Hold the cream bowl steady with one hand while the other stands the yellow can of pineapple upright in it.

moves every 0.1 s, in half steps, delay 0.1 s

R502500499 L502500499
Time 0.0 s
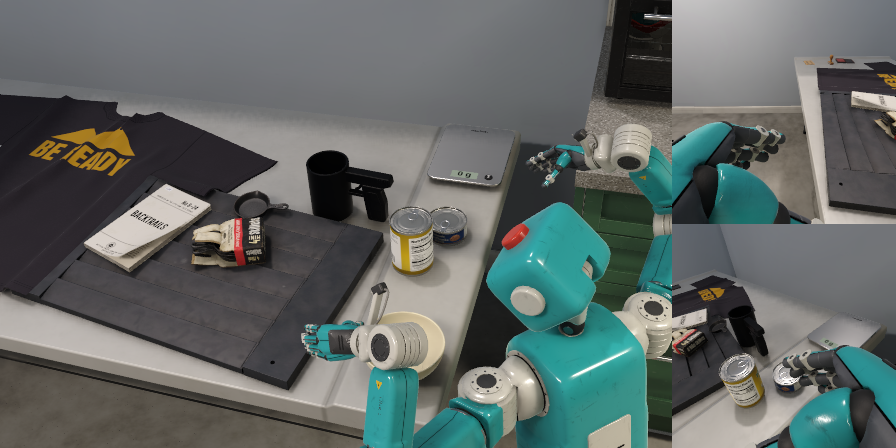C540 R567731549417553480486514598064t510492581i514570582m503570583r492570580l481569568e629754534 L479731467493562578600502508064t510508581i514431582m503430583r492430580l481431568e498756414

Rt500499500i500502500
Rt500495498i500507497m500504498r500502499
Rt500489494i500513493m500510495r500507496l500504498
Rt500486490i500516489m500514491r500513492l499507495
Rt499488491i500512491m500513491r500514491l499512490
Rt499493494i500508493m500509493l498512489
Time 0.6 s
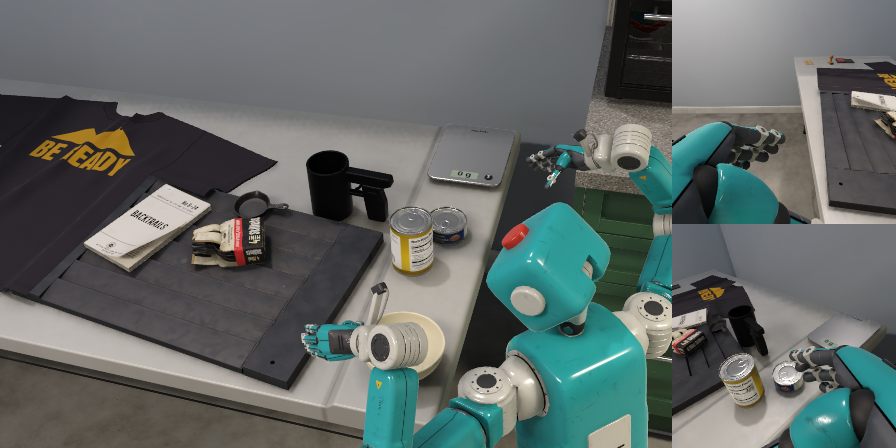C540 R567731549417553480486514598064t510480574i514582576m503581576r492580575l481573565e629754534 L479731467493562578600502508064t510508581i514431582m503430583r492430580l481431568e498756414

Rt500497497i500504495r500506495
Ri500502496
Ri500502497
Rl500501499 Lt500499500i500501500m500501500r500501500l500501500
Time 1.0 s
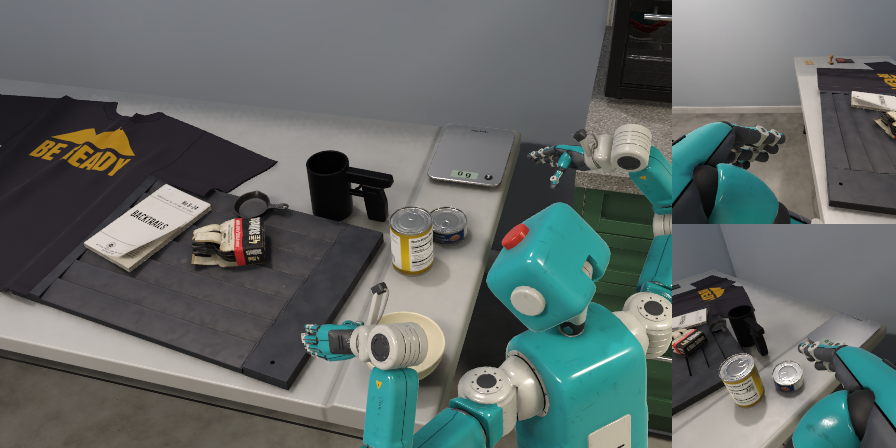C540 R567731549417553480486514598064t510476570i514587572m502588571r492587569l479583555e629754534 L479731467493562578600502508064t510508581i514431582m503430583r492430580l481431568e498756414

L503500498501504502500t500488501i500512501m500512500r500512500l500509504
R497502500 L504504499502508503500t500486501i500513501r500512500
R492506503502500499500 L506510501503516508500t500488500i500512500m500512500r500511500l500508503
R487510507 L508514504505524511500t500490500i500510500m500512500r500512500l501509501
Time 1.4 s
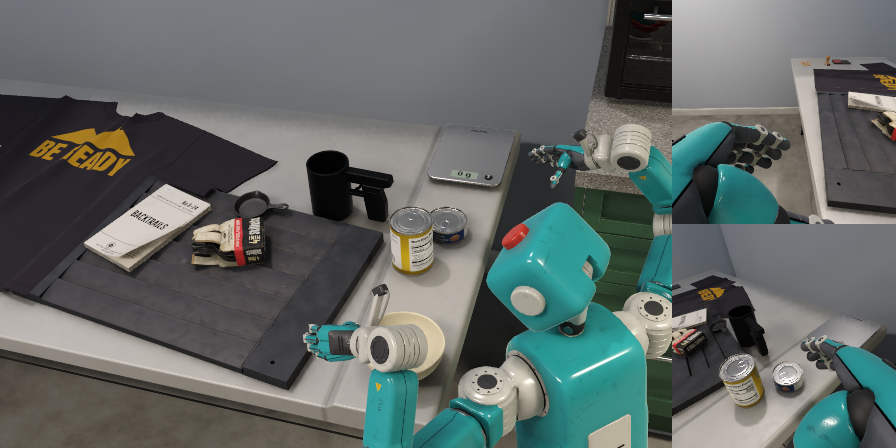C540 R567732549417553480486514598064t510476570i514588570m502588571r492588568l479583554e629755535 L479732467495561579600504504045t510496583i514442583m503441583r492441580l481439571e497758414

R483512510502498496500 L511520505507532513500t500499500i500501500m500503500r500506500
R478516513 L511522505508534514500t500492499i500504499m500503499r500507500l500508500
R474518516502498496500 L511524505508536514500t500495500i500504500m500504500
R471522518502498496500 L511526505508536514500t500495499i500505499m500503499
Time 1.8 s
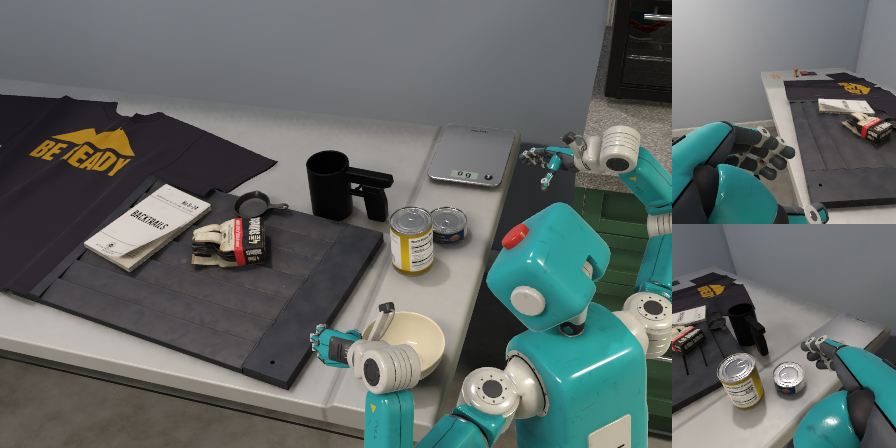C540 R563735552419555480485513598064t510476570i514588570m502588571r492588568l479583554e626756536 L481736468507557582597513482031t510489582i514449583m503448582r492450580l482449572e500767411

R468524520504498495500 L511528505508536514500t501491498i500507499m500504499
R466526522504498495500 L510528507508536514500t500498500i500502500m500501500
R466526522504498495500 L510528507508536514500t500494499i500503500m500501500
R466526522504498495500 L513530508508534514500t499504501i500498501m500500501
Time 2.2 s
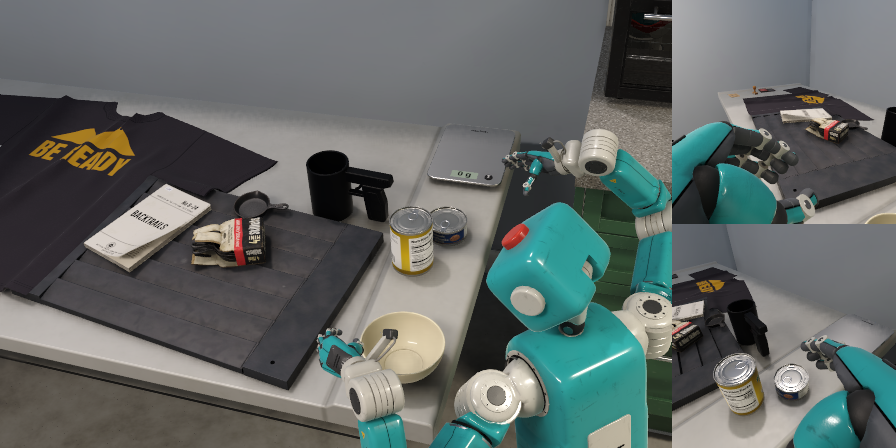C540 R556740557421558480484511598064t510476570i514588570m502588571r492588568l479583554e621757539 L484742470523554581587525458020t510482581i514454582m503452582r492452580l482451572e503776411

R466524522504498495500 L513530508508534514500
R466526522504498495500 L514530510506536515500
R466526522 L514532510506536515500i500499500
R466524522504500495500 L515532511508536514500
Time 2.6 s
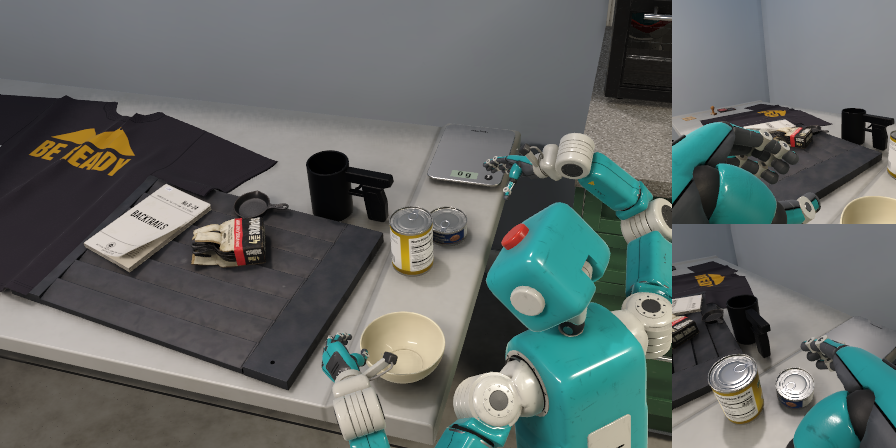C540 R549745561424561480483510598064t510476570i514588570m502588571r492588568l479583554e617759540 L486748472536553577573534441023t509485582i514453583m503452583r492452580l482451572e504781412

R468524520504498495500 L515532511508536514500e494528519
R468524520504498495500 L517532513507536517500
R466526522504498495500 L519532513507536517500
R466526522504498495500 L519532513508536514500
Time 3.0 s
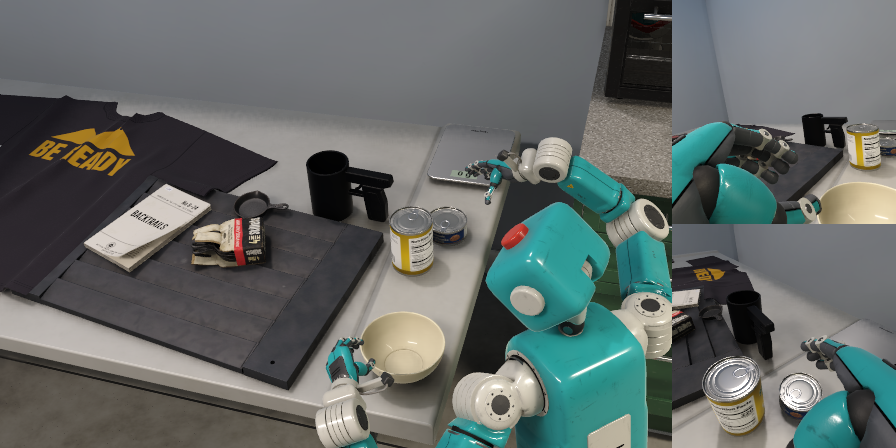C540 R541751567426565481482508598064t510476570i514588570m502588571r492588568l479583554e609760542 L490756475551554567549546426024t509486582i514452583m503452583r492452580l482451572e503788416

R468526520504498495500 L521532512508536514500e498504504
R468524520502498496500 L522532514508534514500
R468524520502498496500 L523532515508534514500
R468524520504498495500 L525530514506536515500e489498508
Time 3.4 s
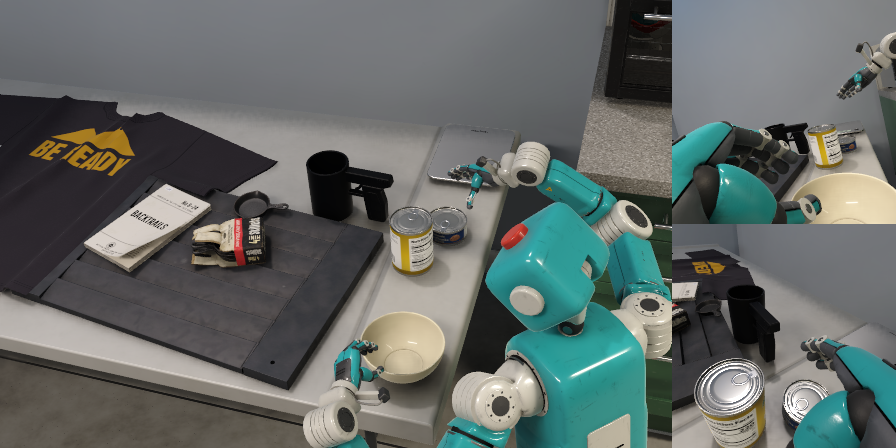C540 R534756571429568481480507598064t510476570i514588570m502588571r492588568l479583554e604761542 L493762477560556557527553420024t509486582i514452583m503452583r492452580l482451572e503789416

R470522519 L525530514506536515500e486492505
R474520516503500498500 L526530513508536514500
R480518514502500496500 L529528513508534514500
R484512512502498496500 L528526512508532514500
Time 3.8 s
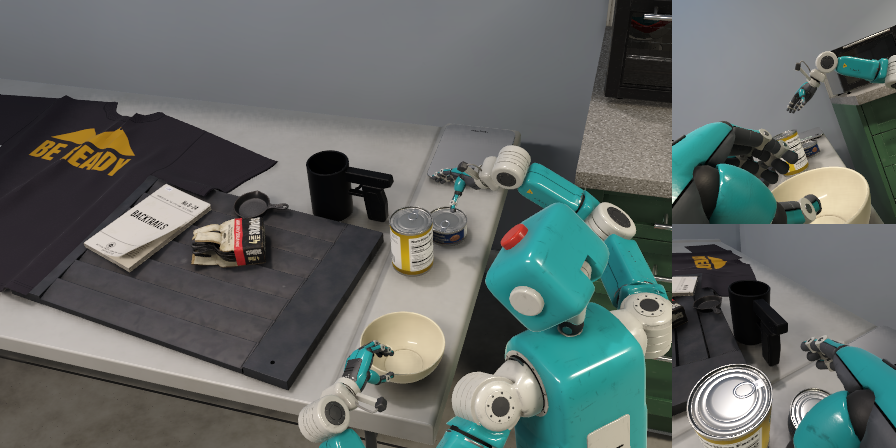C540 R527762576432571482480505598064t510476570i514588570m502588571r492588568l479583554e596762542 L499770481568560542496560420024t509486582i514452583m503452583r492452580l482451572e501789419

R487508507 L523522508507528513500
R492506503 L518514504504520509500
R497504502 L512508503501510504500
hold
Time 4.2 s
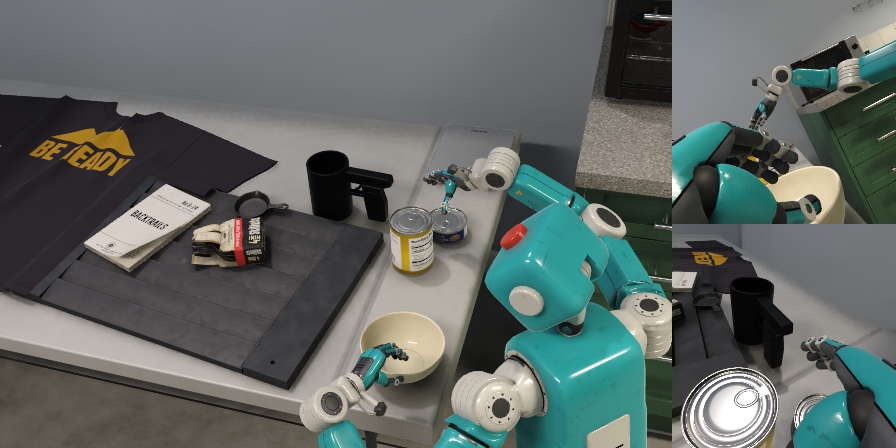C540 R524764577433572482479505598064t510476570i514588570m502588571r492588568l479583554e594762542 L503774482570564532478562424024t509486582i514452583m503452583r492452580l482451572e499789420

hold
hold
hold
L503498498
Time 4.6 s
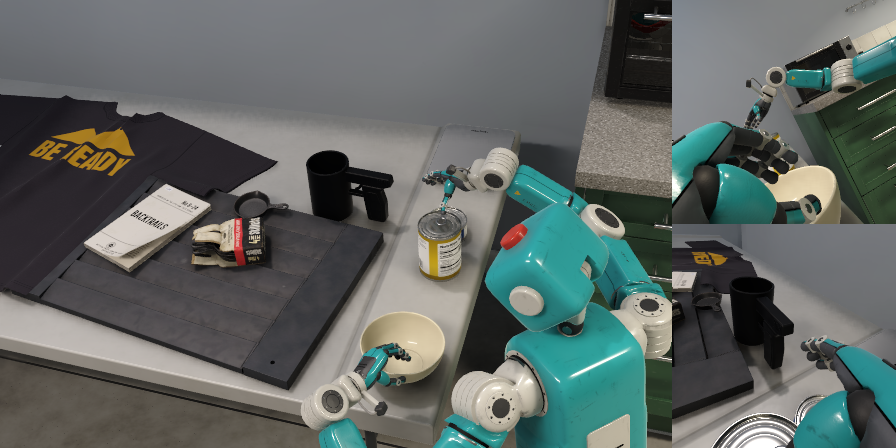C540 R523764578433572482479505598064t510476570i514588570m502588571r492588568l479583554e594762542 L503774482570564531478562424024t509486582i514452583m503452583r492452580l482451572e499789420

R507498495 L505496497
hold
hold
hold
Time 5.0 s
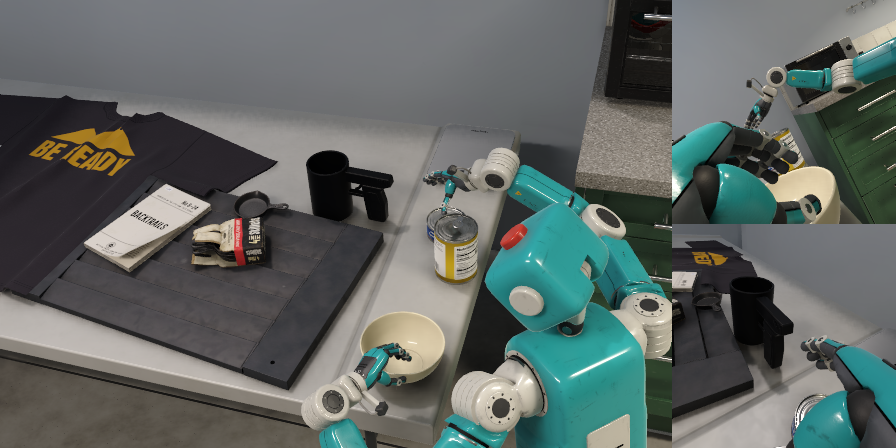C540 R524764577433572482479505598064t510476570i514588570m502588571r492588568l479583554e594762542 L504774482570564532478562424024t509486582i514452583m503452583r492452580l482451572e499789420

R514498495
R529498492
R548500485502500499500
R564502479
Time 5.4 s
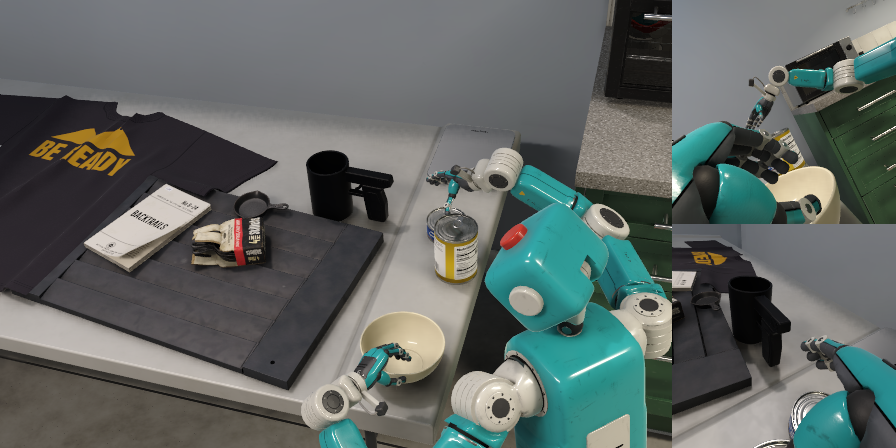C540 R527764576433572482479505598064t510476570i514588570m502588571r492588568l479583554e599763543 L504774482570564532478562424024t509486582i514452583m503452583r492452580l482451572e499789420

R573502478
R571502479
R556500482
R537500486
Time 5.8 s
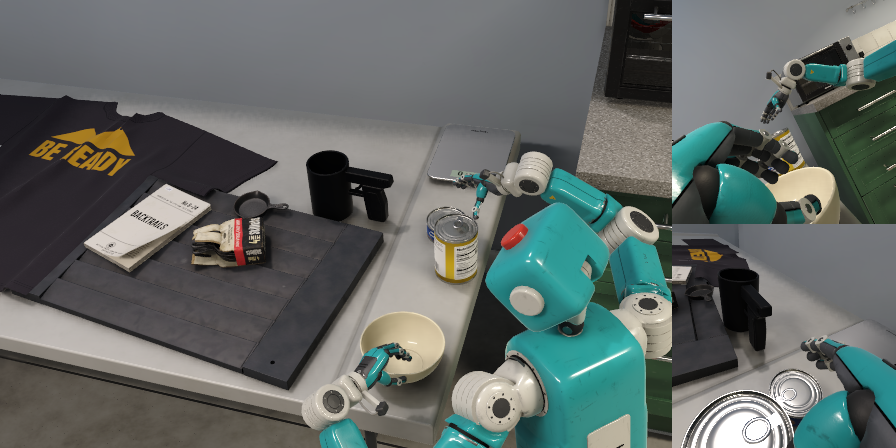C540 R541764572433572483479504598064t510476570i514588570m502588571r492588568l479583554e613765541 L504774482570564532478561424024t509486582i514452583m503452583r492452580l482451572e499789420

R519500492
hold
hold
hold
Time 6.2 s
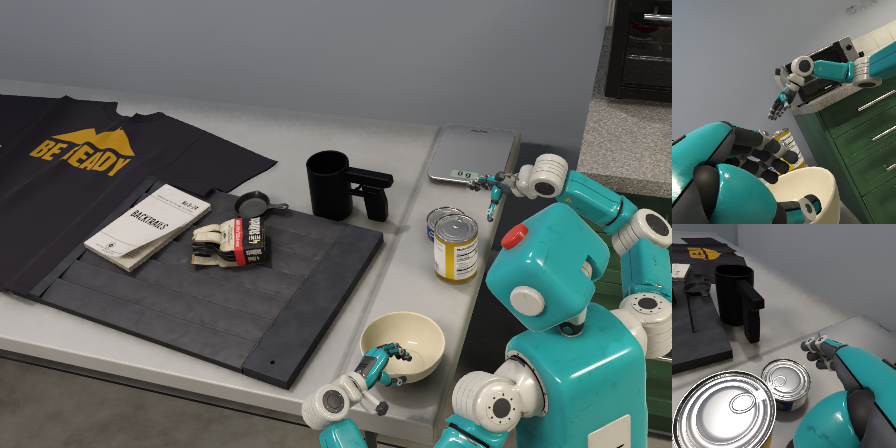C540 R544764571433572482479504598064t510476570i514588570m502588571r492588568l479583554e615766541 L504774482570564532478561424024t509486582i514452583m503452583r492452580l482451572e499789420

hold
R495510496501500502500
R485522493
R474538487
R467548484498500501500
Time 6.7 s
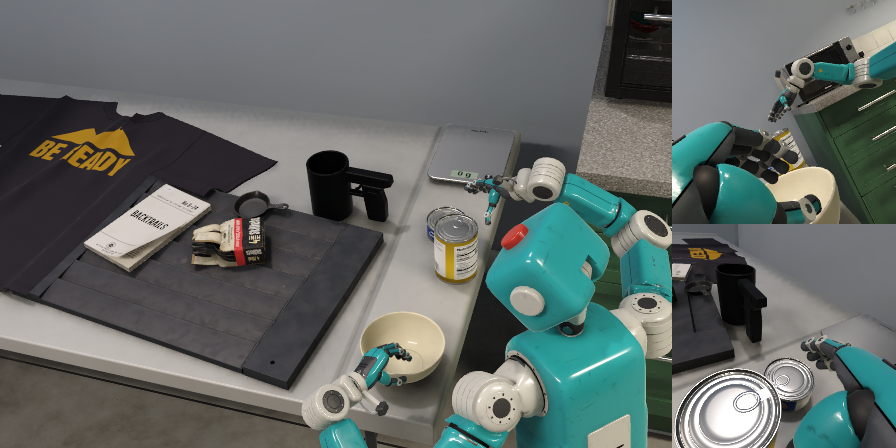C540 R542768570433572483479504598064t510476570i514588570m502588571r492588568l479583554e614768541 L504774482570564532478561424024t509486582i514452583m503452583r492452580l482451572e499789420

R470540485
R479530488
R487520489
R491514491
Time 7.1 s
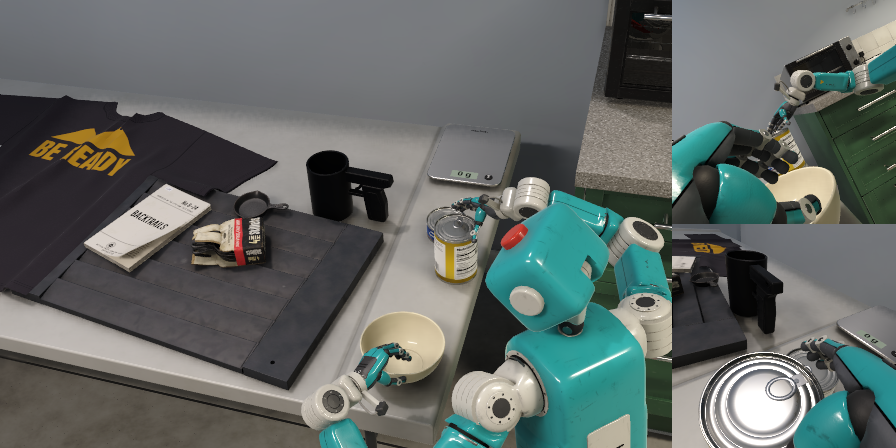C540 R536776568433572482479505598064t510476570i514588570m502588571r492588568l479583554e611771541 L504774482570564532478561424024t509486582i514452583m503452583r492452580l482451572e499789420

R497508495
hold
hold
hold
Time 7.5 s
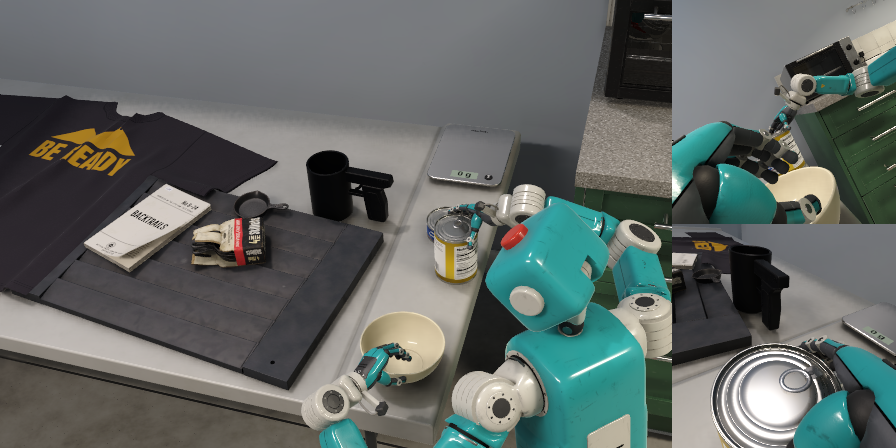C540 R535777567432572482479504598064t510476570i514588570m502588571r492588568l479583554e611772541 L504774482570564532478561424024t509486582i514452583m503452583r492452580l482451572e499789420

Rt500504504i500494504m500495504r500495504l501496505 L502512506501502502500
L500526514e496492501
Ri500499501m500495504r500495504l501496505 L499540523e493484497
Ri500501499m500499500r500495504l501496504 L497550527e490486500
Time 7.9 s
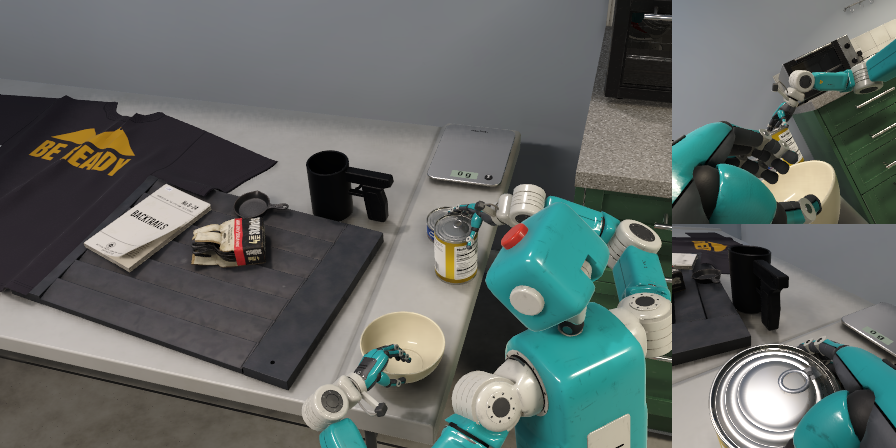C540 R535777567432572482479504598064t510479573i514585572m502584574r492584572l480580558e611772541 L503778484570564531477562425024t509486582i514452583m503452583r492452580l482451572e499789420

Rt500501501r500495503l501496504 L498546521
Rl501496504 L500534514
Rt500505502i500495503m500496502r500498501l500499500 L503524510
Rt501518507i500489506m500492503r500496502 L503516508
